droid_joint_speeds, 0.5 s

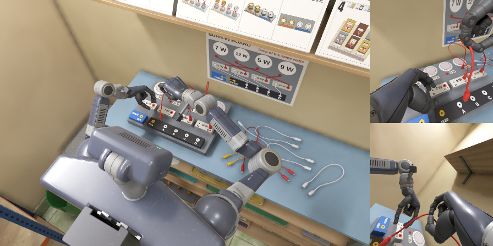R joints 8 73 -71 82 86 -27 -16, 495 225 260, 17 65 -74, 19 72 67, 0, tips 18 37 106, 21 50 107, 6 45 63, -10 43 56, -22 42 51. L joints 73 48 -49 99 72 -88 12, 476 311 149, -1 -50 -86, -100 3 0, 26, tips 15 -26 125, 24 -67 125, 6 -67 125, -10 -40 66, -21 -39 59. Torso joints 526. Base. Camera -107 -304 1202, 44 33 -83, 48 -87 -9

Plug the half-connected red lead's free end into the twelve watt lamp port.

[-0.16, 0.01, 0.02, -0.16, 0.01, 0.02, -0.05, 1.00, 0.000, 0.000, 0.000, 0.000, 0.000, 0.000, 0.000, 0.000, 0.000, 0.000, 0.000, 0.000, 0.000, 0.000, 0.000, 0.00, 0.00, 0.00, 0.00, 0.00, 0.00, 0.00, 0.73, 0.000, 0.000, 0.000, 0.000, 0.000, 0.000, 0.000, 0.000, 0.000, 0.000, 0.000, 0.000, 0.000, 0.000, 0.000, 0.000, 0.000, 0.000, 0.000]
